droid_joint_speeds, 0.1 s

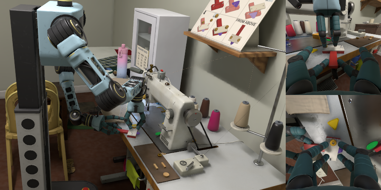R joints 38 21 -74 91 41 -87 74, 380 -52 39, 0 -5 -100, 99 -14 0, 22, tips 19 -19 131, 19 19 131, -19 19 131, -19 -19 131. L joints -13 6 -64 65 -121 -58 -140, 302 -43 25, 95 -29 -8, -30 -96 0, 112, tips 19 70 129, 19 -59 132, -19 -18 131, -19 18 131. Torso joints 788. Base. Camera 178 -1288 738, 17 90 -39, 99 -15 8

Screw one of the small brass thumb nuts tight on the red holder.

[0.32, 0.03, -0.38, -0.03, 0.20, 0.28, -2.01, 0.80, 0.000, 0.000, 0.000, 0.000, 0.000, 0.000, 0.000, 0.000, 0.000, 0.000, 0.000, 0.000, 0.00, 0.00, 0.00, 0.00, 0.00, 0.00, 0.00, 0.00, 0.000, 0.000, 0.000, 0.000, 0.000, 0.000, 0.000, 0.000, 0.000, 0.000, 0.000, 0.000, 0.000, 0.000, 0.000, 0.00]
